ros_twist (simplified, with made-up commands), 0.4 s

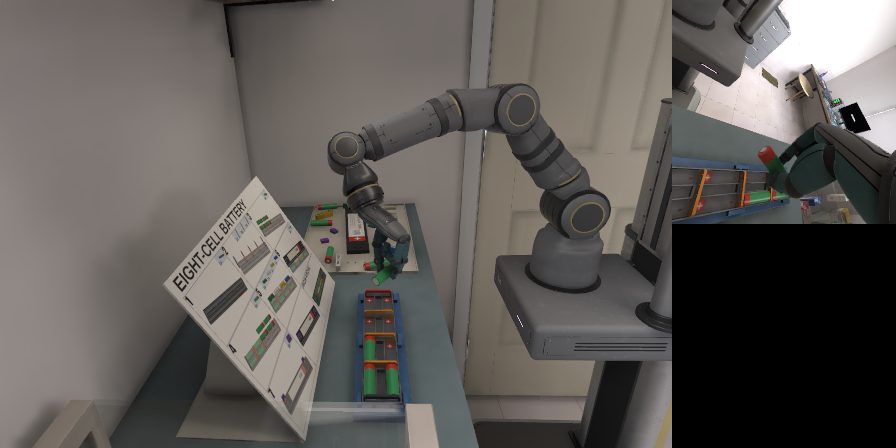R 444 200 1007, 12 15 -98, -79 62 0, 6, tips 13 26 105, 13 52 105, 6 38 53. Base. Camera 461 853 1389, 9 -91 -41, -100 -8 -6

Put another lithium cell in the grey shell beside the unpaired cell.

twist: {linear: {x: -0.002, y: 0.078, z: -0.034}, angular: {x: 0.06, y: -0.02, z: 0.70}}
gripper: {position: 0.000}
thumb: {thumb_x: 0.000, thumb_y: 0.000, thumb_z: 0.000}
index: {index_x: 0.000, index_y: 0.000, index_z: 0.000}
middle: {middle_x: 0.000, middle_y: 0.000, middle_z: 0.000}
cmd_vel: {linear: {x: 0.000, y: 0.000}, angular: {z: 0.000}}
